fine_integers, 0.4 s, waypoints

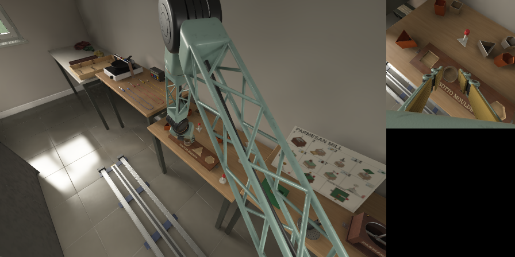R 764 450 63, 45 -1 -89, -1 -100 0, 51. Base. Head 14 45. Camera 59 230 889, 69 18 -70, 25 -97 0
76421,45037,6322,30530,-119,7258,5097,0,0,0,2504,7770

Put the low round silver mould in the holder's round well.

76419,45031,5487,30532,-115,7280,4329,5,5,-1,2505,7774
